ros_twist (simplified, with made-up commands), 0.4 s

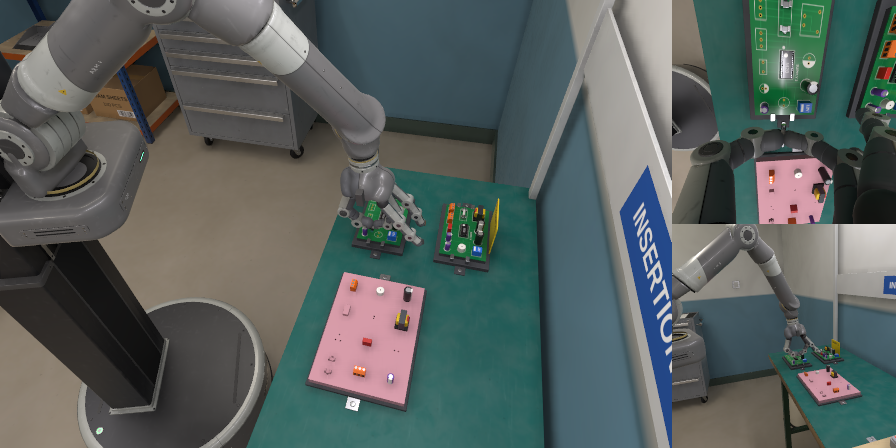R 649 -1 78, 12 -5 -99, 93 -35 13, 0, tips 0 -12 158, 30 101 173, 0 9 160, -30 105 172. Camera 539 -675 811, 2 69 -73, 100 -8 -4

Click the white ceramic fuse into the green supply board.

twist: {linear: {x: 0.098, y: 0.239, z: -0.023}, angular: {x: 0.00, y: 0.00, z: 0.00}}
gripper: {position: 0.001}
thumb: {thumb_x: 0.000, thumb_y: 0.000, thumb_z: 0.000}
index: {index_x: 0.000, index_y: 0.000, index_z: 0.000}
middle: {middle_x: 0.000, middle_y: 0.000, middle_z: 0.000}
ring: {ring_x: 0.000, ring_y: 0.000, ring_z: 0.000}
